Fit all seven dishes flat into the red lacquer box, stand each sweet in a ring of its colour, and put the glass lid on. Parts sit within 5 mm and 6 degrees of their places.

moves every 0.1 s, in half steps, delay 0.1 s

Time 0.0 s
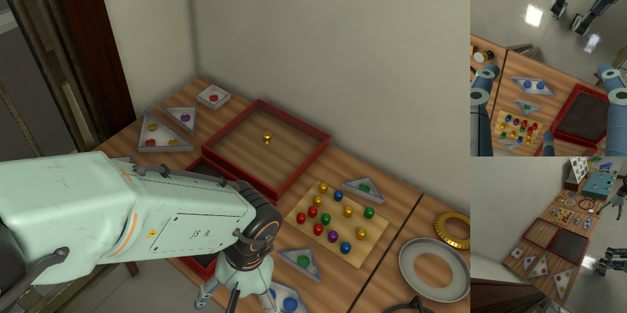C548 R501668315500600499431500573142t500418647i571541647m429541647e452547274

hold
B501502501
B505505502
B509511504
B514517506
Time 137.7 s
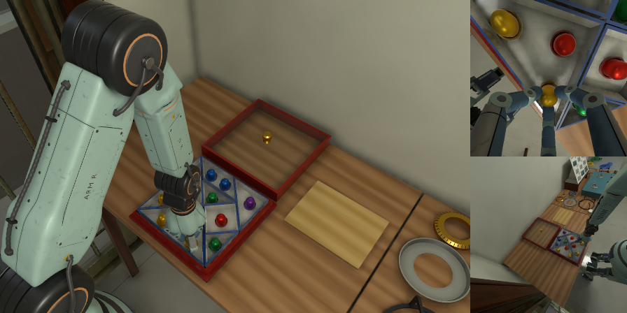C548 R468715370500600500599500483021t500482646i516509647m484509646e460566357

hold
R502500500
hold
R502500500t500505498i493495497m506497498
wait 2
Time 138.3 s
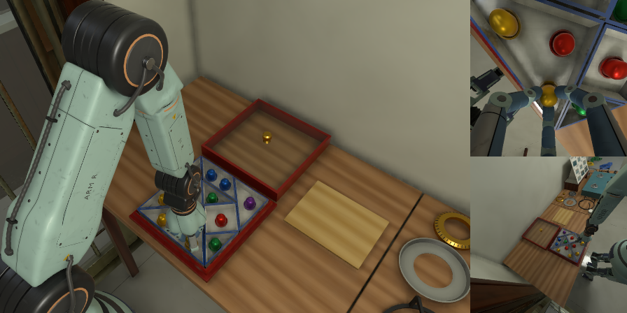C548 R468715370500600500599500483021t500482646i516509647m484509646e460567356

R500510498t500504498i495497497m505498498
R502516498t500501499i498499499m502499499
R502512500t500499500i501501500m499500500
R500500500500500498500t500497500i503502500m497502500
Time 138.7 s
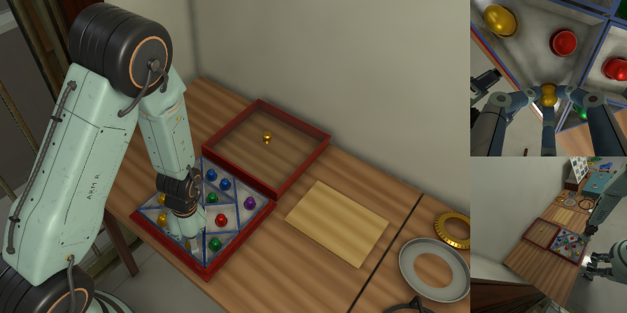C548 R468717370499600500599501483022t500481646i517509647m484509647e461568358

R500478500t500495500i504503500m495503500
R502456502t500490500i509505500m491505500
R509436519500502500500t500493500i507504500m493504500
R521428541
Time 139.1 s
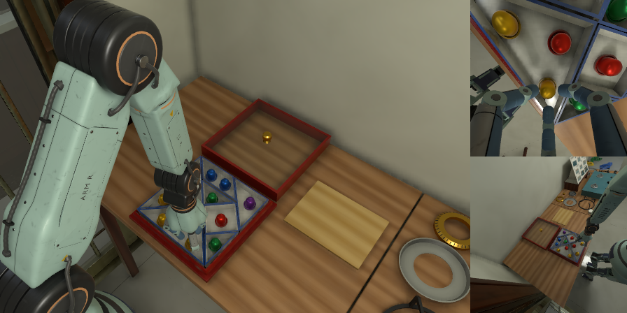C548 R469711370500600500599499483036t500473646i523513647m477513647e459564354

R539444571500502502500t500499500i501501500m499501500
R553468595500504500500
R562486610498506500500
R564496614500506500500
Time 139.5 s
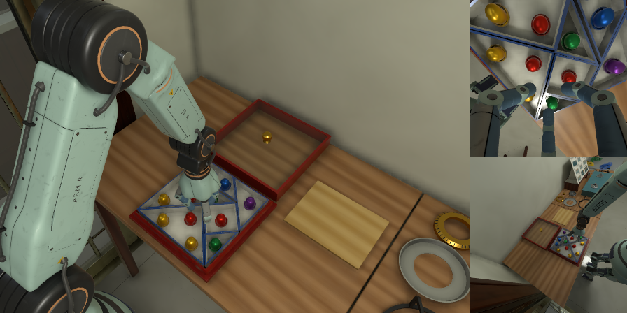C548 R478700387500600499598500481042t500471646i525514647m475514647e455560350

R564502614502506500500
R564502612502506500500
R562500612500506500500
R564500616500506498500
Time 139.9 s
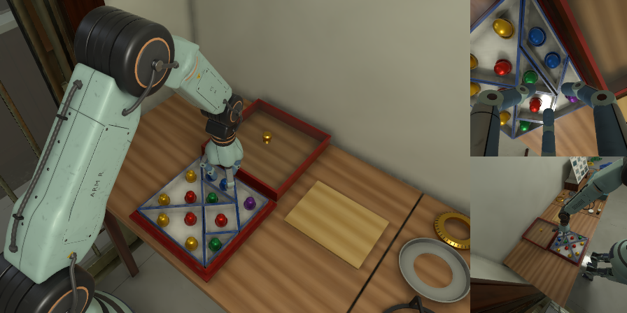C548 R492701412499600499597500476042t500471646i525514647m475514647e461571361

R564500614502506498500
R562502612502506498500
R560504608502506498500
R555506600
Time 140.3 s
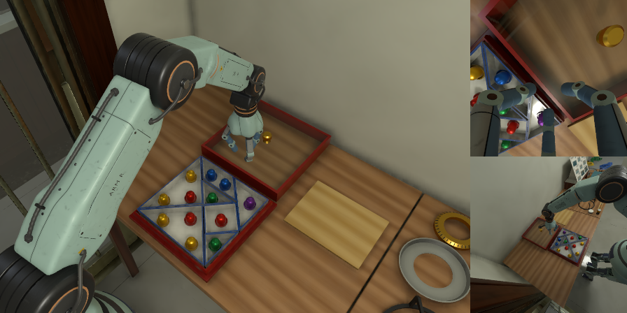C548 R506701436500600498596500472042t500471646i525514647m475514647e467588373

R541512575504504500500
R527518548
R514512523
hold
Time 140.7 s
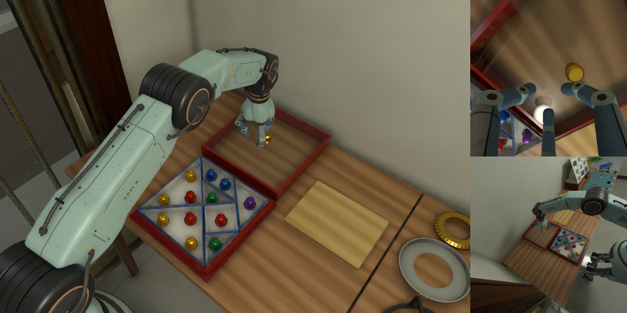C548 R514704450500600499595500469042t500471646i525514647m475514647e471608381

hold
hold
B505499500
B516497500
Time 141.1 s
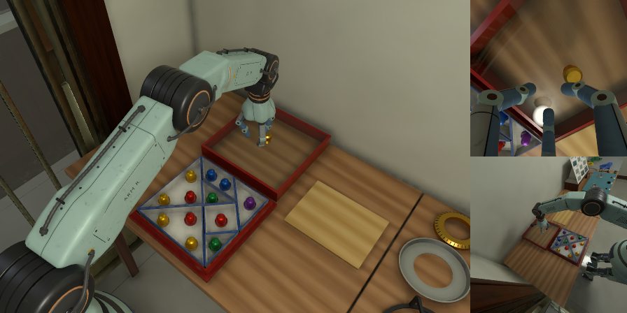C548 R514704451500600500595500469042t500471646i525514647m475514647e472609382

B527495501
R506506504498500500500 B530494501
B522495501
hold
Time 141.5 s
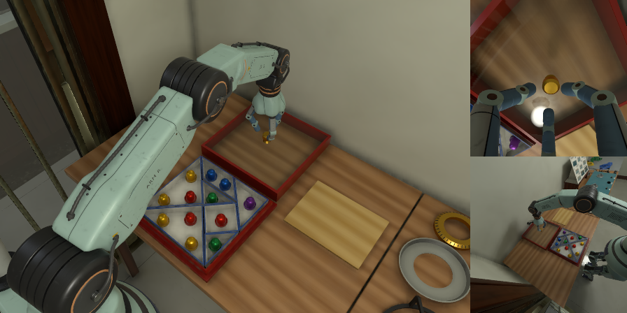C548 R523705458500600499595500469042t500471646i525514647m475514647e479609388

hold
hold
hold
hold
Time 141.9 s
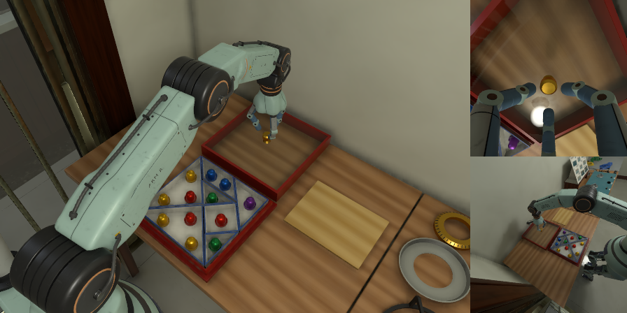C548 R522704458500600499595499470042t500471646i525514647m475514647e481609389

hold
hold
hold
hold
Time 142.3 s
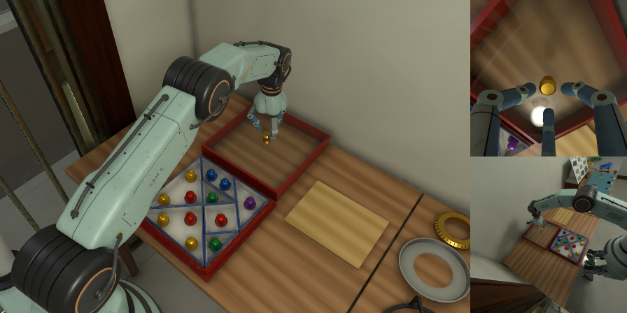C548 R523704458500600499595499470042t500471646i525514647m475514647e481609389

R498518502t500504500i495497500m504498500
R494532504t500505500
R496536504500498502500i495497500m505497500
R500530502t500505500i495497500m505497500
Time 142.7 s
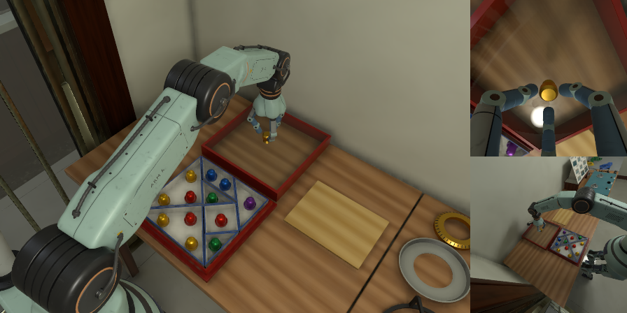C548 R522708459500600499595500470034t500475646i521512647m478513647e481611390

R502516500t500505500i495497500m505497500
Ri495497500m505497500
Rt500501500i498499499m502499499
Rt500511495i485491491m515492492
Rt500521489i473484481m527485482
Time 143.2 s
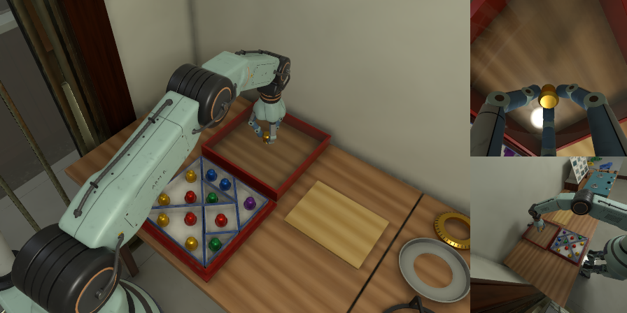C548 R522711459499600499596500470027t500478647i518510648m481511647e481614391

Rt500528483i466480473m534481474
Rt500527484i467481474m533481475
Ri467481475
R500494500t500526485
R500488500
R500470500
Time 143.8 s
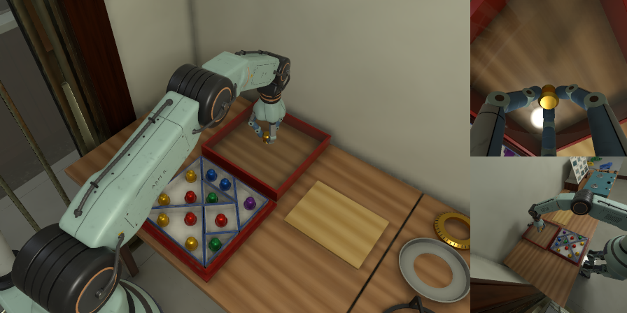C548 R522712459499600499595500470023t500480646i516510646m483510646e481614391

R496448496
R483434479
R467426458
R452444439
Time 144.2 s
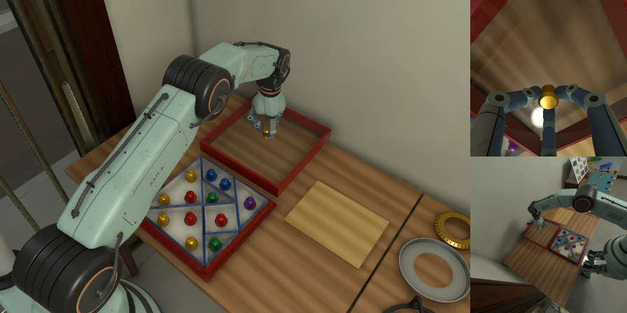C548 R521703457499600499596500470023t500480646i517509646m483510646e480606389

R443466426
R438486418
R436494418
R436496418
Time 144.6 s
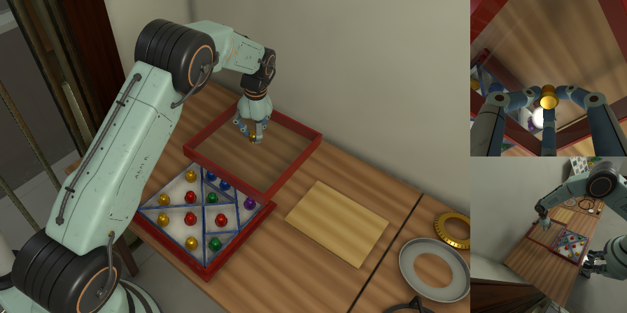C548 R509696442500600500596500470023t500480646i516509646m483510646e473584379

R434496416
R436494418
R438494420
R436496418
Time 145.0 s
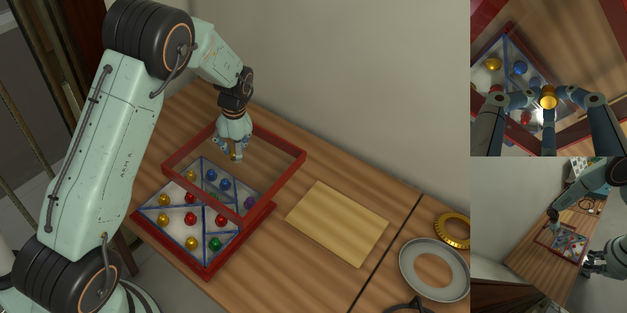C548 R495696424500600500596500471023t500480646i516509646m483510646e467570370

R436496420
R441496424
R447498431m532480475
R458502447
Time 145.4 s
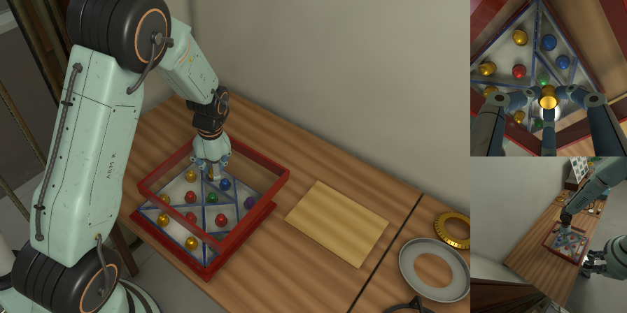C548 R481695407500600500596500471023t500480646i516509646m483510646e461561361

R469504462
R485502481
R498498494
hold
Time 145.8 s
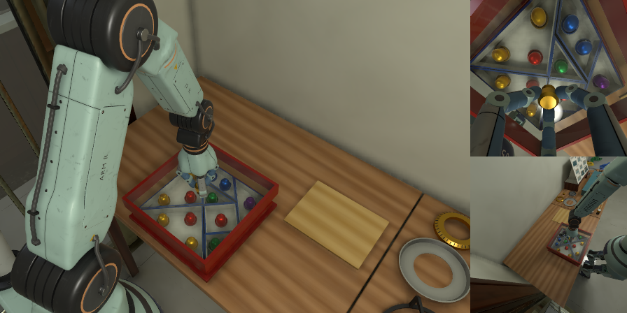C548 R474697398500600499596500471023t500480646i516509646m483510646e458558358

hold
hold
hold
R498496498
hold
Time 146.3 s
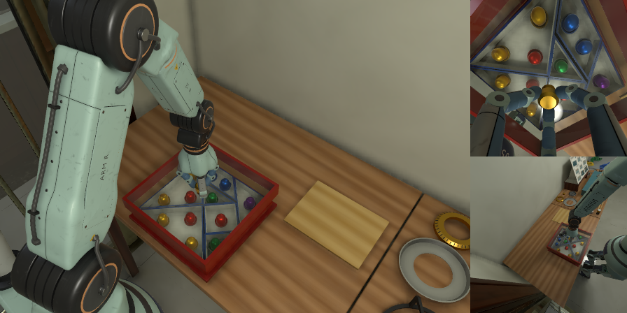C548 R475697398499600499596500470023t500480646i516509646m483510646e458559358

hold
hold
R500506500500502498500
R502516502
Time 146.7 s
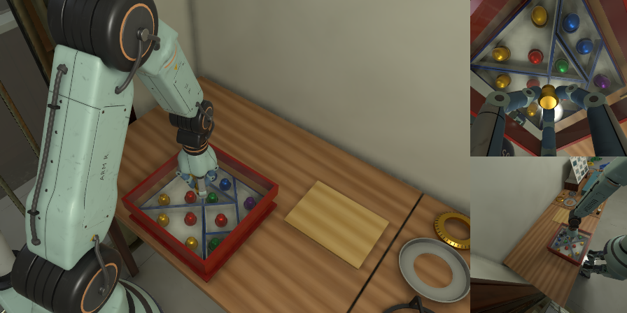C548 R474697398499600499596500470023t500480646i516509646m483510646e458558358

R500524502
R500526500498500500500
R500526498
R500524498
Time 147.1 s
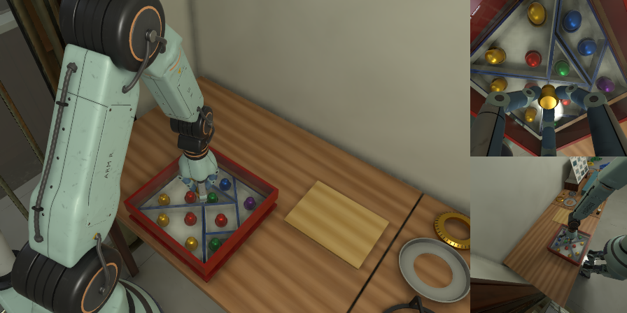C548 R475702398500600498595499470023t500480646i516509646m483510646e460562362

R500520500
R500514500
R500506500
hold
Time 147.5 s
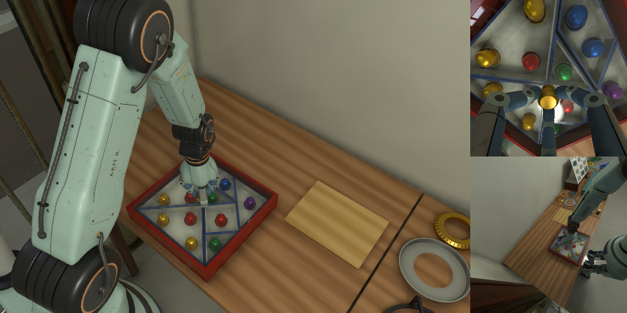C548 R475708398500600498595499470023t500480646i516509646m483510646e462565366

R500496500
hold
R500500498t500520490i474485484m525483483
R500498500t500507497i491495496m509494496
Rt500499500i501500500m499501500
Rt500497500i502501500m497502500
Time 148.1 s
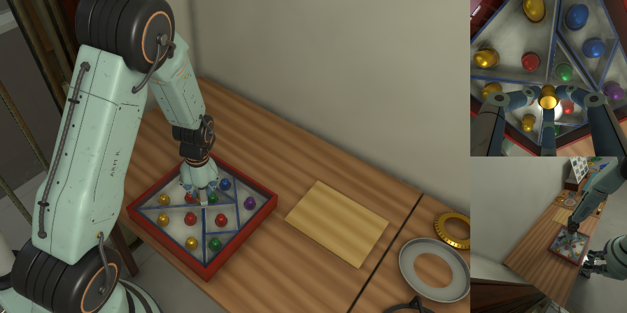C548 R475708398500600498595499470025t500479646i517510647m482510646e462565367

R500500500t500495500i504502500m496502500
Rt500483500i516509499m485508499
R500498500t500472500i526515499m476514500
R500486500t500478500i522513500m479512500
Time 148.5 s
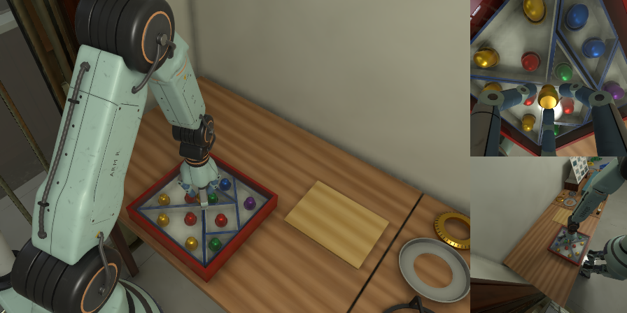C548 R475708398500600498595499470046t500468646i526515646m474515646e462565367

R500470498i513508500m487507500
R498450498
R500434500
R500418500
